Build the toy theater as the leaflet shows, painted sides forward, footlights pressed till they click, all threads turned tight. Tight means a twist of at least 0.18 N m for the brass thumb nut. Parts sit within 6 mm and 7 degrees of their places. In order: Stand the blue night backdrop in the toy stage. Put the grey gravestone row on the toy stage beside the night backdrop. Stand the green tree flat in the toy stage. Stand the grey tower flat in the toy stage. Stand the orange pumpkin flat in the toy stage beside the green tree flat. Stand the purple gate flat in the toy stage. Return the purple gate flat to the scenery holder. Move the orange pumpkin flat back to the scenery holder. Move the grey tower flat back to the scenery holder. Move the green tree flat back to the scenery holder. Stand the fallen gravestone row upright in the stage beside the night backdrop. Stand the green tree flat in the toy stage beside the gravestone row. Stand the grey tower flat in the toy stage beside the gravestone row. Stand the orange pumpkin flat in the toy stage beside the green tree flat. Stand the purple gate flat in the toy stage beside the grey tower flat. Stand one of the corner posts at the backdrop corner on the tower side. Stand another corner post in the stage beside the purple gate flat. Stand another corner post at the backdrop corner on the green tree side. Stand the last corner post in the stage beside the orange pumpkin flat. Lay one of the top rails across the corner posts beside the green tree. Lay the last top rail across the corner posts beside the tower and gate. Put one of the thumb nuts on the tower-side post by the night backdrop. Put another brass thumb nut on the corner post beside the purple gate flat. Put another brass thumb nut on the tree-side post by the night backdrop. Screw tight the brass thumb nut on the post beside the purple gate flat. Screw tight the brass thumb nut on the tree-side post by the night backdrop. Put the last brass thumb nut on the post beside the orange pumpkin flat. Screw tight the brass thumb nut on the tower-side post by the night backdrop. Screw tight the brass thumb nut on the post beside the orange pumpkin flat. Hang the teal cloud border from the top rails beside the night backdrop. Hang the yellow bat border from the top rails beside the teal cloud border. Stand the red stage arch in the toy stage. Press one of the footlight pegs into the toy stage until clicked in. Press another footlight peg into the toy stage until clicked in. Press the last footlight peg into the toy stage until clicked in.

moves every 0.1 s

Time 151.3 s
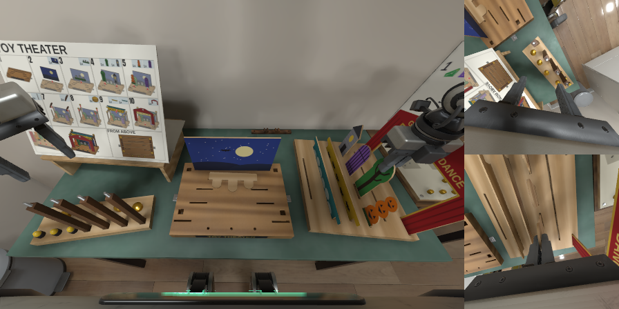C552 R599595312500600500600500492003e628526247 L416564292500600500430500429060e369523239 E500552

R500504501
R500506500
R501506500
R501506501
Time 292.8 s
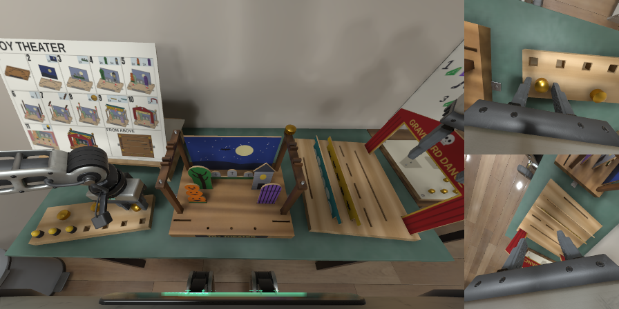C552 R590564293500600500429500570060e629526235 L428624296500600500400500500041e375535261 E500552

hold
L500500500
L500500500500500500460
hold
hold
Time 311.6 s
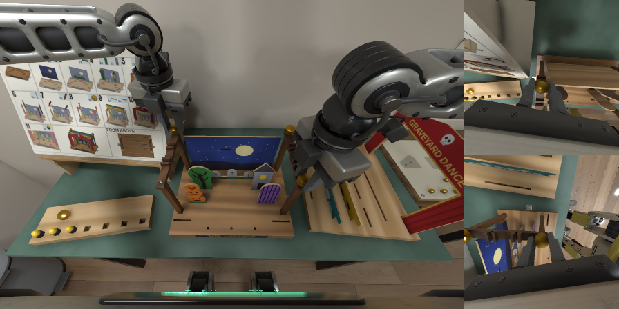C552 R536578293500600500523500403026e608525286 L461578330500600500599500484026e400515292 E500552

R500501501500507500500
hold
hold
R500501500500486500510e499497500
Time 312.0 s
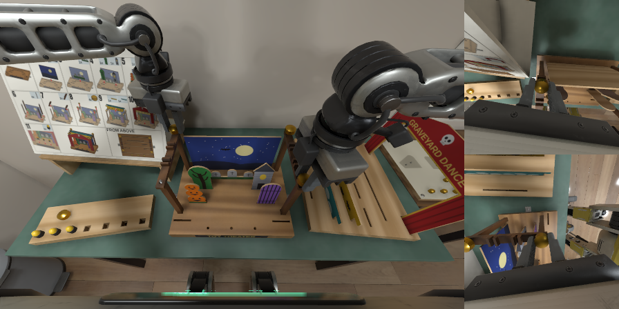C552 R536578293500600500517500401026e608525286 L461578330500600500599500484026e400515292 E500552

R500501500500472500508 L500502500500502500500e501498500
R499501500500458500500 L499501500500513500500e501497500
R499500500500449500500 L499500499500527500500
R500500500500444500500 L499500499500542500500
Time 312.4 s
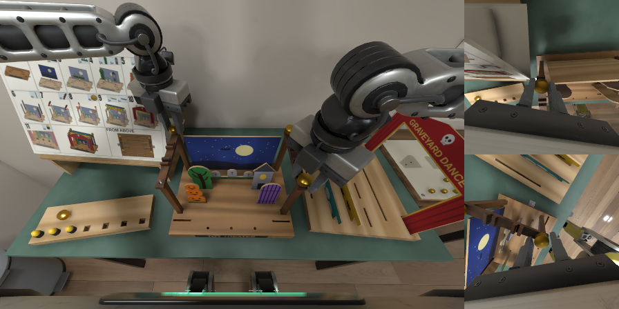C552 R535578293500600500567500426034e607525286 L461578330500600500594500465026e400515292 E500552

R500500500500443500500 L499500500500552500500
R500500500500444500500 L499500500500557500500
R500500500500444500500e500499500 L499500500500558500500
R500500500500443501500 L500500500500558501500
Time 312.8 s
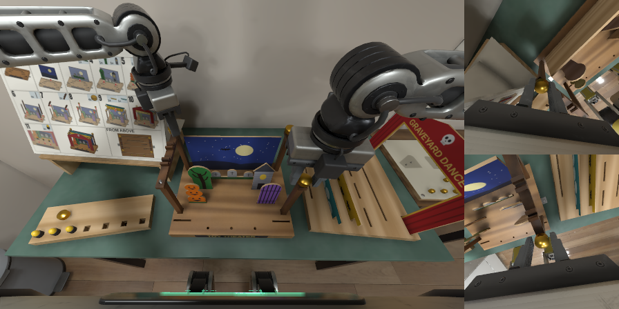C552 R536579293500600500600500500034e607526286 L461578330501600500539500408026e399517292 E500552

R500500500500443501500 L500500500500558501500
R500500500500444500500 L500500500500558501500
R500500501500444500500 L500500500500558501500e500502500
R500500500500443500500e499500500 L500500500500558501500
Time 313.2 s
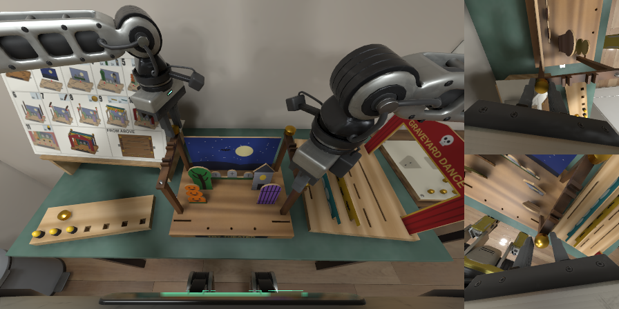C552 R535579293500600500567500575034e607527286 L461578330500600500456500410026e400518292 E500552

R500500500500443500500 L500500500500558501500
R500500500500444500500 L499500500500558500500
R500500500500444500500 L499500500500558500500e500501500
R500500500500443500500 L500500500500558501500
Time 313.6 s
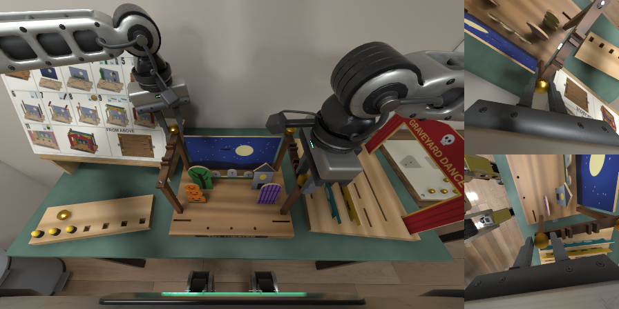C552 R536578293500600500489500599034e607527286 L461578330501600500403501475026e399519292 E500552

R500500500500443500500e500500501 L500500500500557501500
R500500500500444500500 L500500500500548501500
R500500500500444500500 L499500500500533500510
R500500500499443500500e500500501 L500500500500507501505
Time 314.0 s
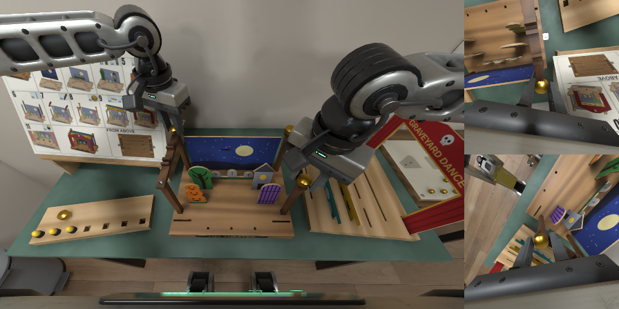C552 R536579293500600501419500558034e607528286 L461578330501600500409500542031e399520292 E500552

R500500500499443500500 L500500500500480501500
R500500500500444500500 L500500500500459500500
R500500500500444500500 L500500500500448500500e501495500
R500500500500443500500 L500500500500443500500
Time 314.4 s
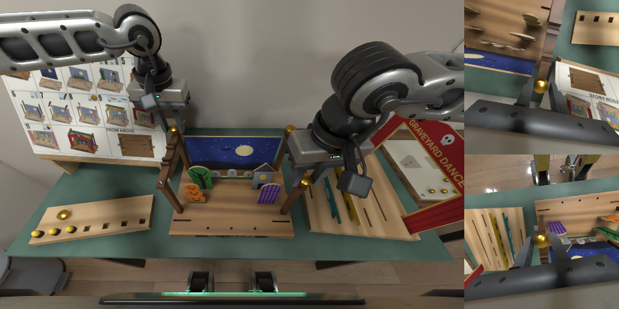C552 R536578293500600500402500478034e607528286 L461578330500600500400500493031e400519292 E500552

R500500500500445500500e501498500 L500500500500442500500
R500500500500454500500 L500500500500442499500
R500500500500468500483 L500500500500442499500
R500500500500494500500 L500500500500442500500e501496500
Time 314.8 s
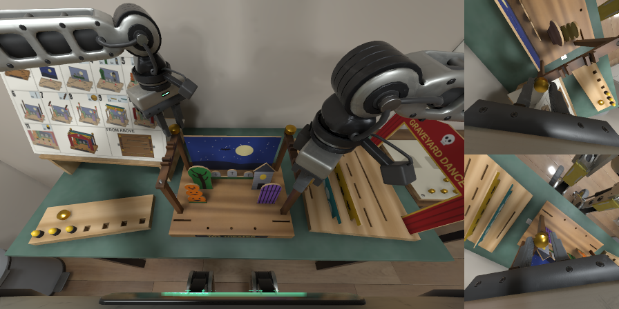C552 R535578293500600500437500422026e607528286 L461578330500600500440500420031e399518292 E500552

R501500500500519500500 L500500500500442500500
R501500500500539500500 L500500500500442500500
R500500500500551500500 L500500500500442500500
R500500500500556500500e499497501 L500500500500442500500e501495500
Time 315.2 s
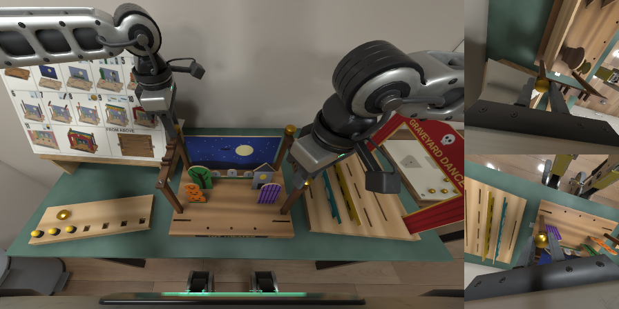C552 R536578293500600500408500461026e608528286 L461578330500600500522500402031e400517292 E500552

R500500500500557500500 L500500500500442500500
R500500500500557500500 L500500500500442500500
R500500500500557500500 L500500500500444500500
R500500500500556500500e500497500 L500500500500453500500e500495499
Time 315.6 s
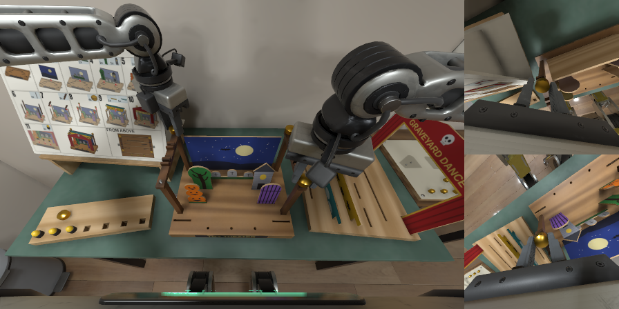C552 R536578293500600500410500543026e608528286 L461578330500600500588500452031e400516292 E500552

R500500500500556500500 L500500500500467500487
R500500500500557500500 L500500500500493500500
R500500500500557500500 L500500500500520500500
R499500500500557500500 L500500500500541500500
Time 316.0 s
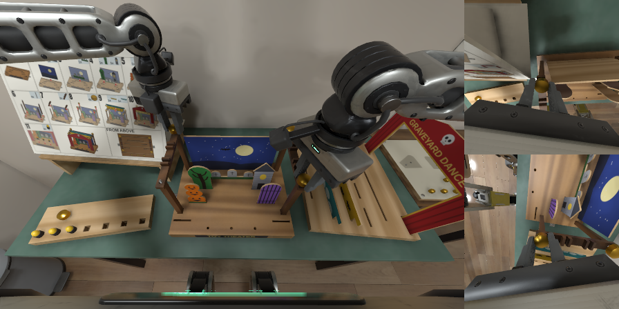C552 R536578293500600500472500596026e608527286 L461578330500600500594500465026e400515292 E500552

R499501500500556500500e499496500 L500500500500552500500
R500501500501556500500 L500500500500557500500
R500501500501557500500 L500500500500558500500
R500501501500557500500 L500500500500558500500
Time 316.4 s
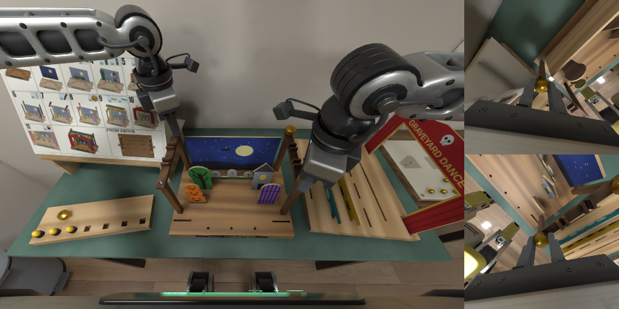C552 R536579293500600500552500585026e608527286 L461578330500600500539500408026e400517292 E500552

R500501501500557500500 L500500500500558500500e500501500
R500501500501557500500 L500500500500558500500
R500501500501556500500e501497499 L500500500500558501500
R500501500501556500500 L500500500500558501500
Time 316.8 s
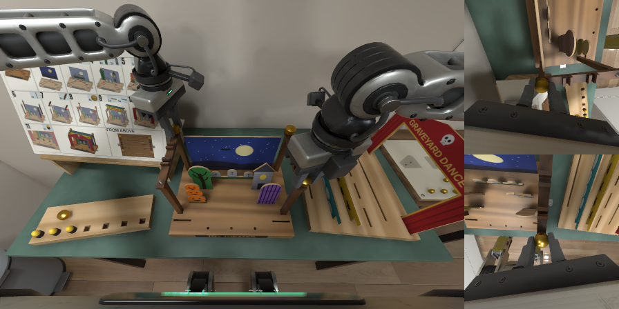C552 R536579293500600500598500518026e608526286 L461578330500600501456501410026e400518292 E500552

R500501500500557500500 L500500500500558501500
R500501501500557500500 L499500500499558501500
R500501501500557500500e500497500 L499501500499558501500e500500500
R500501500500556500500 L499501499500558501500
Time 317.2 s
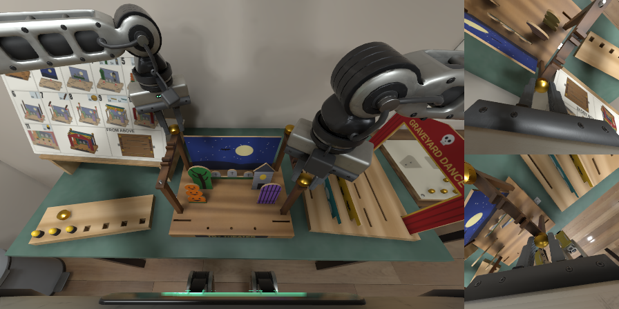C552 R536579293500600500579500439026e608525286 L461578330500600500403500475026e399519292 E500552

R500501500500555500500 L500501499500557501500
R500501500500546500500 L500501500500548501500
R500501500500534500500 L500501500499536501500
R500501500500519500500 L499501500500520501500
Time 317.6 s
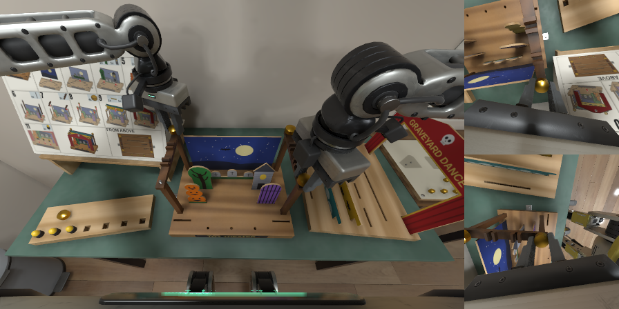C552 R536579293500600500523500403026e608525286 L461578330500600500410500544026e399520292 E500552

R500501500500507500500
hold
hold
L500501501500487500510
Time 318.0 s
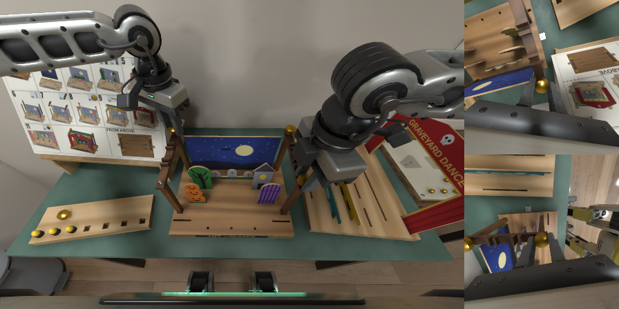C552 R536579293500600500517500401026e608525286 L461578330500600500413500549026e399520292 E500552

L500501501500472500505e501496500
L500500500500457500500
L500499500500447500500
L500500500500443500500
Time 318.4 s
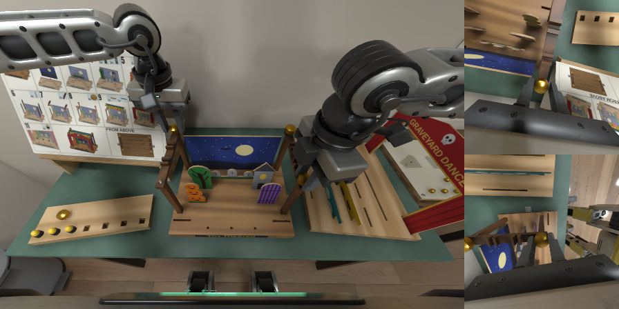C552 R536578293500600500517500401026e608525286 L461578330500600500400500493031e399519292 E500552

L500500500500442500500
L500500500500442500500e501495500
L500500500500442500500
L501499501500442500500
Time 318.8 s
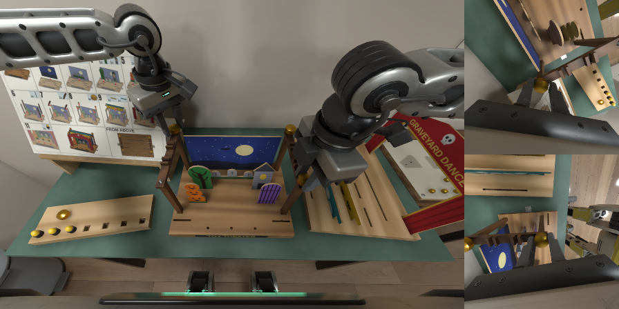C552 R536578293500600500517500401026e608525286 L461578330500600500440500420031e400518292 E500552

L500500500500442499500
L500500500500442499500e500494499
L500500500500442500500
L500499500500442500500
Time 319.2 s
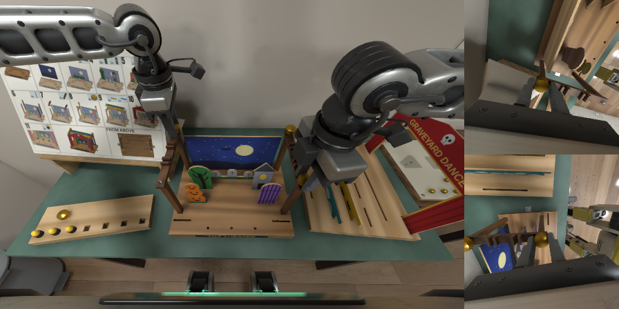C552 R536578293500600500517500401026e608525286 L461578330500600500522500402031e400516292 E500552

L500500500500442500500
L500500500500442500500
R500501500500498500510 L500500500500444500500
R500501500500487500508 L500500501500453500500
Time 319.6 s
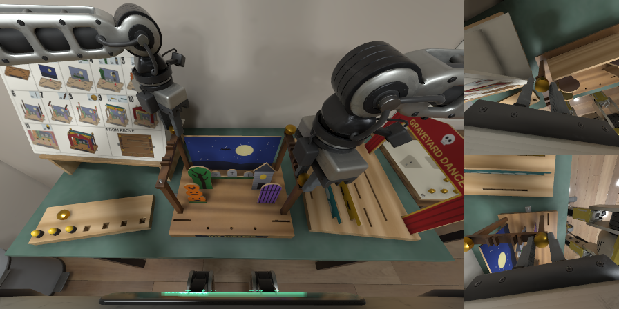C552 R536578293500600500518500402030e608525286 L461578330500600500588500452031e400516292 E500552

R500500500500474500500e500497500 L500500501500466500486e501496500
R500499500500460500500 L500500500500493500500
R500500500500449500500 L500500500500520500500
R500500500500444500500 L500500500500541500500
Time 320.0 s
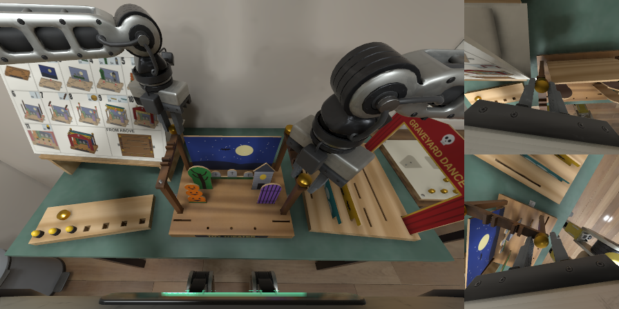C552 R536579293500600500567500426034e607525286 L461578330500600500594500465026e400515292 E500552

R500500500500443500500 L500500500500553500500
R500500500500444500500e501499499 L500500500500557500500e499502500
R500500500500444501500 L500500500500558500500
R500500500500443500500 L500500499500558500500
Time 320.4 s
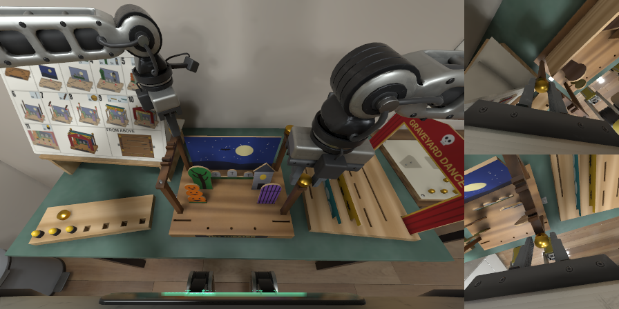C552 R536579293500600500600500500034e608526286 L461578330500600500539500408026e400517292 E500552

R500500500500443500500 L500500499500558500500
R500500500500444500500 L500500500500558500500e500501500
R500500500500444500500e500499500 L500500500500558501500
R500500500500443500500 L500500500500558501500
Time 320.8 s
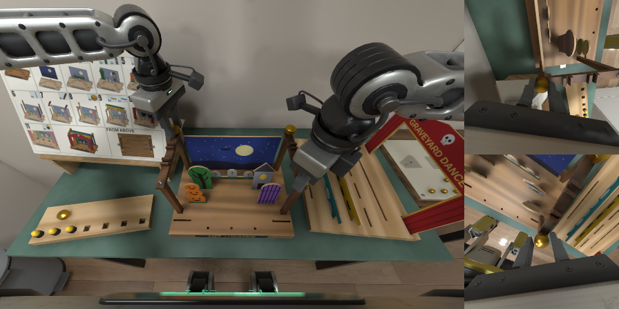C552 R536579293500600500567500575034e607527286 L461578330500600501455501410026e400518292 E500552

R500500500500443500500 L500500500500558501500
R500500500500444500500 L499500500499558500500
R500500500499444500500 L500500500499558500500
R500500500499443500500e501499499 L500500499500558501500e501504501
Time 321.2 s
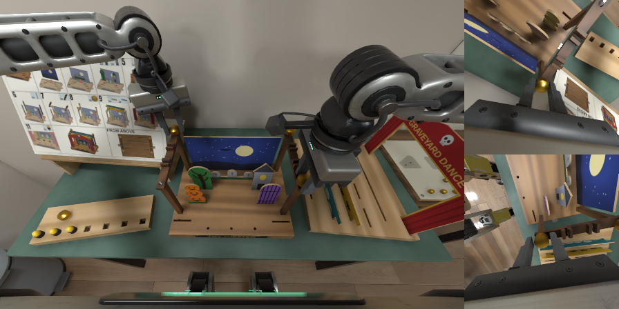C552 R536579293500600500489500599034e607528286 L461579330501600500403501475026e399520292 E500552

R500500500500443500500 L500500499500557501500
R500500500500444500500 L499500500500548501500e500500500
R500500500500444500500 L499500500500533501510
R500500500500443500500 L499500500500506501505
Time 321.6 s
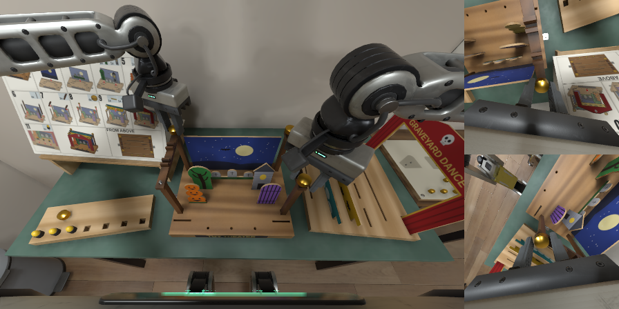C552 R536579293500600500419500558034e607528286 L461578330500600500409500543036e399520292 E500552

R500500500500443500500 L500500500500480500500
R500500500499444500500e500499501 L501500500500460500500
R500500500499444500500 L500500500500448500500e501496500
R500500500500443500500 L500500500500443500500
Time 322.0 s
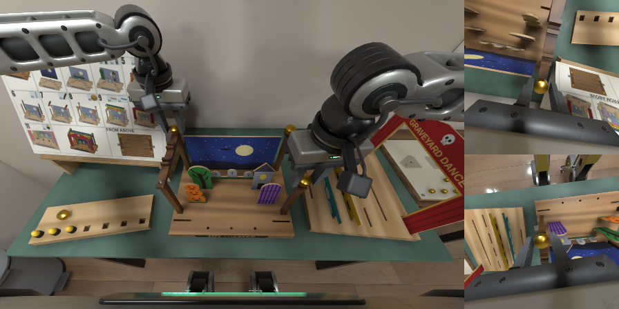C552 R536578293500600500402500478034e607527286 L461578330500600500400500494031e399519292 E500552

R500500500500445500500 L500500500500442500500
R500500500500454500500 L500500500500442500500
R500500500500468500483 L500500500500442500500e501495500
R500500500500494500500 L500500500500442500500
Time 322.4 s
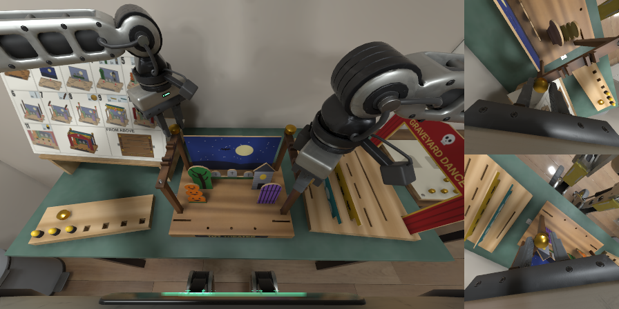C552 R536578293500600500437500422032e607528286 L461578330500600500440500420031e400518292 E500552

R500500500500519500500 L500500500500442499500
R500500500500539500500e500496500 L500500500500442499500
R500500500500551500500 L500500500500442500500
R500500500500556500500 L500500500500442500500
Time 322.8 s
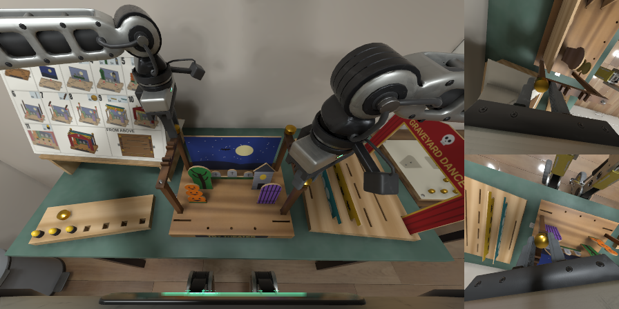C552 R536579293500600500408500461026e607528286 L461578330500600500521500402031e400517292 E500552

R500500500500557500500 L500500500500442500500e500495499
R500500500500557500500 L500500500500442500500
R500500500500557500500e501497499 L501500500500444500500
R500500500500557500500 L500500500500452500500
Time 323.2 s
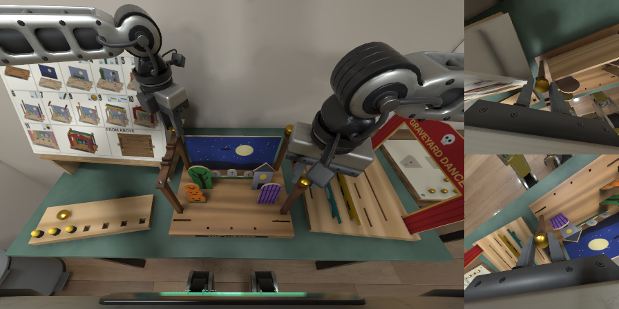C552 R536579293500600500410500543026e607527286 L461578330500600500588500452031e400516292 E500552

R500500500501556500500 L499500500500466500486
R500500500501556500500 L500500500500494500500
R500500501500557500500 L500500500500520500500
R500500501500557500500e500497500 L500500500500541500500
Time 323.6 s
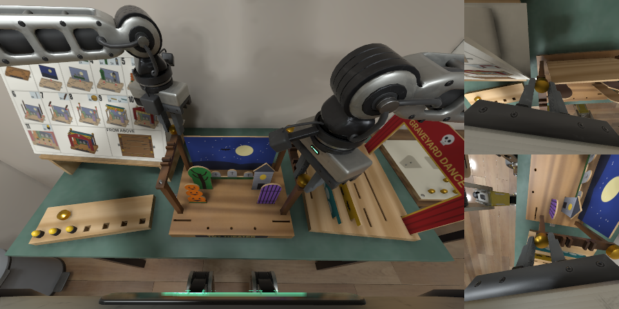C552 R536579293500600500472500596026e607528286 L461578330500600500594500465026e400516292 E500552

R500500500501556500500 L500500500500552500500
R500500500501556500500 L500500500500557500500
R500500500501557500500 L500500500500558500500
R500500501501557500500e500496500 L500500500500558500500e500504500
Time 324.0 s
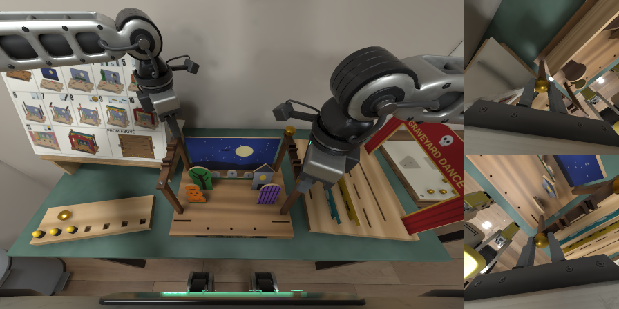C552 R536580293500600500552500585026e608528286 L461579330500600500539500408026e400518292 E500552

R500500501501557500500 L500500500500558500500
R500500500500557500500 L500500500500558501500e500501500
R500500500500556499500 L500500500500558501500
R500500500500556499500 L500500500500559500500
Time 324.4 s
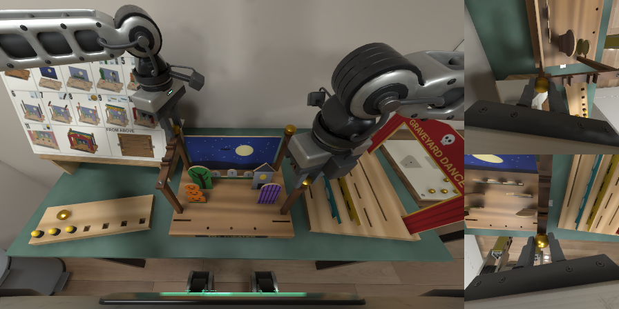C552 R535579293500600500598500518026e608526286 L461578330500600500456500410026e400518292 E500552

R500500500500557500500 L499500500500559500500e500501500
R500500500500557500500 L500500500500558501500
R500500500500556500500e499495500 L500500500500558501500
R500500500500556500500 L500500500500558501500
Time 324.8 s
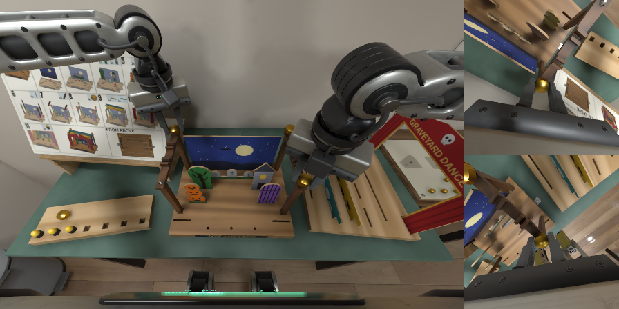C552 R536579293500600500579500439026e608525286 L461578330500600500403500476026e399519292 E500552

R500500500500555500500 L499500500500556501500
R500500500500547500500 L499500500500547501500
R500500500500535500500 L499500500500536501500
R500500500500519500500 L499500500500520501500
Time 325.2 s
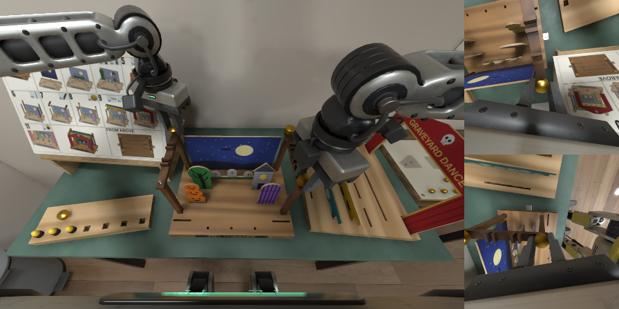C552 R536579293500600500523500403026e608525286 L461578330501600500410501544026e399521292 E500552

hold
R500500500500501500500
hold
L500500500500498501510
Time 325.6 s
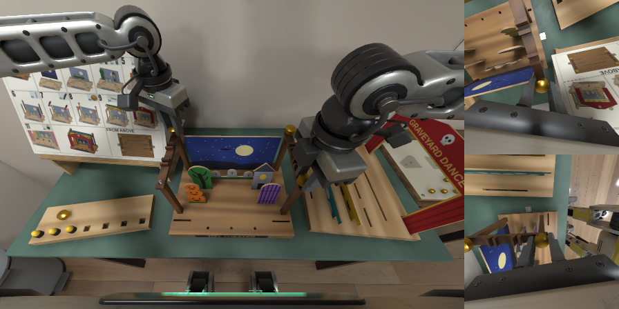C552 R536579293500600500517500401026e608525286 L461578330501600500413501549026e399521292 E500552

L500500500500487501505
L500500500500473501500e501494500
L500500500500459500500
L500500500500448500500
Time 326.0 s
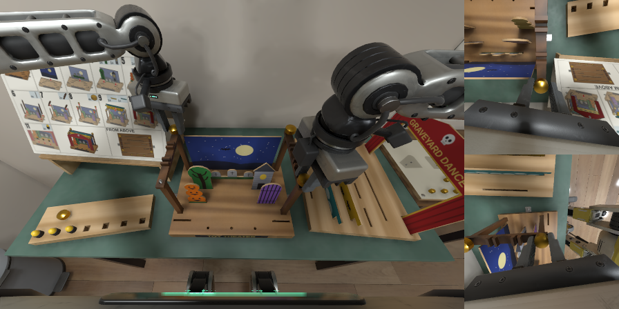C552 R536579293500600500517500401026e608525286 L461578330500600500401500514031e400519292 E500552

L500500500500443500500
L500500500500442500500
L500500500500442500500e499497499
L500500500500442500500
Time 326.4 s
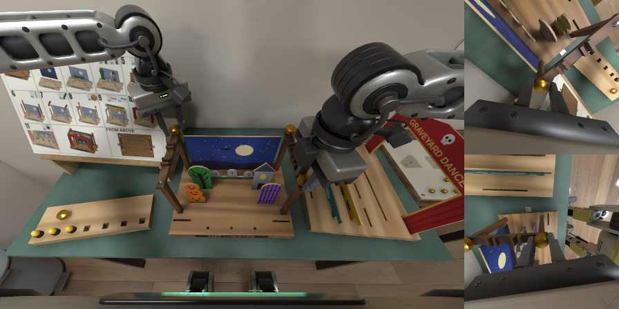C552 R536579293500600500517500402026e608525286 L461578330500600500424500435031e400519292 E500552

L501499500500442500500
L500500500500442500500e499497499
L500500500501442500500
L500500500501442500500
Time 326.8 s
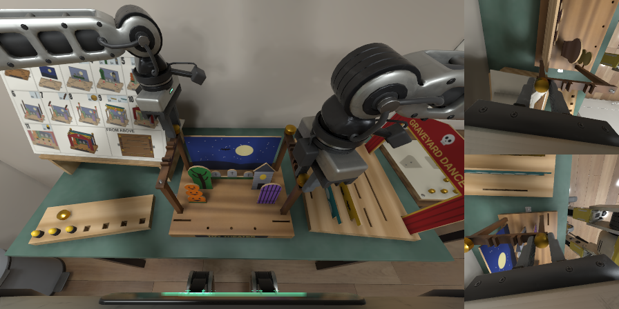C552 R536579293500600500517500402026e608525286 L461578330500600500500500400031e400518292 E500552

L500500500500442500500e500494499
L500500500500442499500
L500500500500442500500
R500500500500498500510 L500500500500444500500
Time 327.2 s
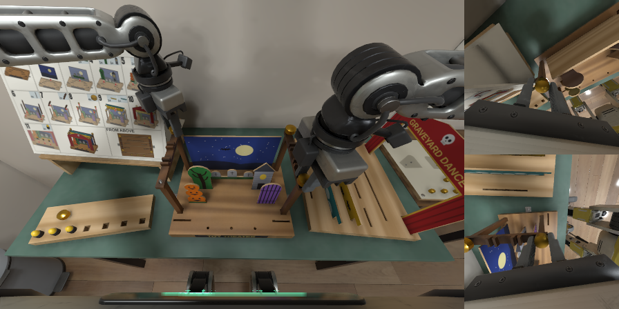C552 R536579293500600500517500402026e608525286 L461578330500600500576500435031e400516292 E500552

R500500500500487500508 L500500500500453500500
R500500500500474500500 L500500500500466500486
R500500500500460500500e500499500 L500500500500493500500
R500500500500449500500 L500500500500520500500
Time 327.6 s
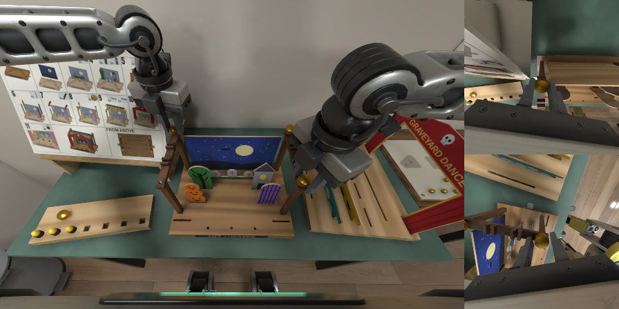C552 R536579293500600500551500414034e608526286 L461579330500600500597500475026e400516292 E500552

R500500500500444500500 L500500500500541500500
R500500500500444500500 L500500500500553500500
R500500500500444500500e500499500 L500500500500557500500e500502500
R499500500500443500500 L500500500500558500500
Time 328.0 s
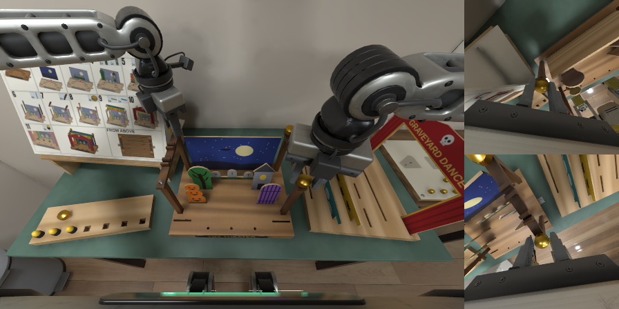C552 R536579293500600500598500479034e608526286 L461579330500600500558500418026e400517292 E500552

R500500500500443500500 L500500500500558500500
R500500500500444500500 L500500500500558500500e500500500
R500500500500444500500 L500500499500558500500
R500500500500443500500e499499500 L500500499500558501500
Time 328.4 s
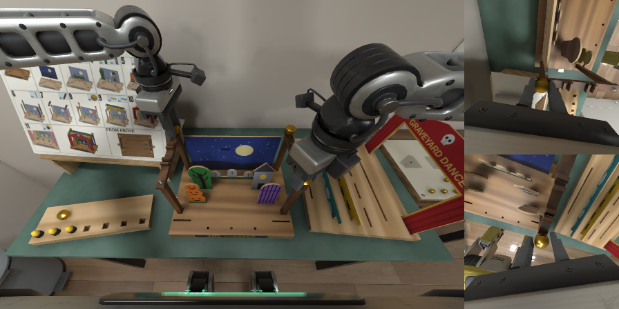C552 R536579293500600500581500559034e607527286 L461578330500600501476501403026e400517292 E500552

R500500500500443500500 L500500500500558501500
R500500500499444500500 L500500500499558501500
R500500500499444500500 L499500500499558501500
R500500500500443500500 L499500500500558500500
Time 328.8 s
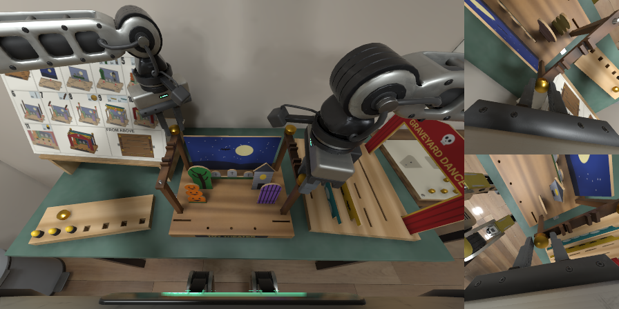C552 R536579293500600500510500600034e607527286 L461578330500600500411500455026e399519292 E500552

R500500500500443501500e501499499 L499500499500558500500e500501500
R500500500500444500500 L500500499500557501500
R500500500500444500500 L500500500500548501500
R500500500500443500500 L500500500500533501510
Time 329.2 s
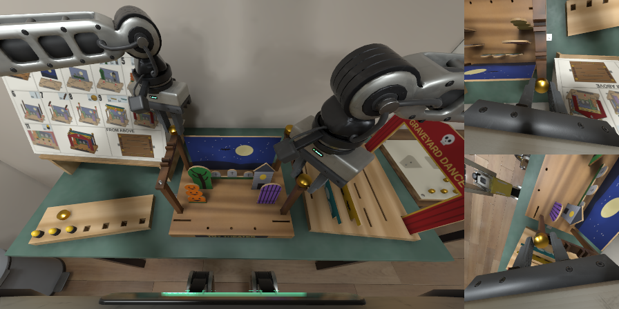C552 R536579293500600500432500574034e607527286 L461579330501600500406501533026e399520292 E500552

R500500500500443500500 L499500500500506501505
R500500500500444500500e500499500 L499500500500480501500
R500500500499444500500 L500500500500460500500
R500500500499444500500 L501500500500448500500e501495500
